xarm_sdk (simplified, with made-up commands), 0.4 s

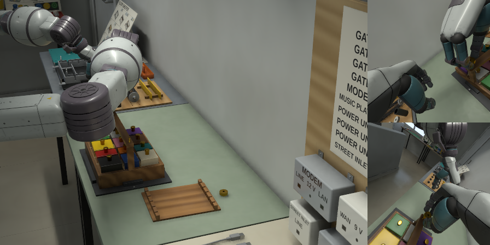R 677 123 1040, 1 0 -100, -8 100 0, 17, tips 21 39 153, 34 76 154, 9 76 155. L 683 286 1025, 1 0 -100, -99 12 -1, 32, tips 21 -32 153, 34 -84 155, 9 -84 155. Base. Camera 363 -1605 1708, 29 87 -40, 95 -32 -2
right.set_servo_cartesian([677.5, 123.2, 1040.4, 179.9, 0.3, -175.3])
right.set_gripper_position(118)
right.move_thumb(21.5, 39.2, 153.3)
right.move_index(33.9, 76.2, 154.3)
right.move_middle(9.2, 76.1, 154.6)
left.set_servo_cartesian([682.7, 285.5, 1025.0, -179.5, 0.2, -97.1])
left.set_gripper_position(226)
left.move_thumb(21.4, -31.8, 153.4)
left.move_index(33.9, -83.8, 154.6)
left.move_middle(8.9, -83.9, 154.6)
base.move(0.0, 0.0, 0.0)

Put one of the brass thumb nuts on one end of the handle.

right.set_servo_cartesian([678.4, 124.2, 1032.0, 179.7, -0.2, -175.8])
right.set_gripper_position(14)
right.move_thumb(22.7, 46.8, 151.4)
right.move_index(33.3, 72.9, 153.4)
right.move_middle(9.0, 72.1, 153.2)
left.set_servo_cartesian([682.7, 285.6, 1025.0, -179.5, 0.2, -97.1])
left.move_thumb(21.4, -31.9, 153.4)
left.move_index(33.9, -84.3, 154.6)
left.move_middle(8.8, -84.6, 154.6)
base.move(0.1, -0.1, 0.0)
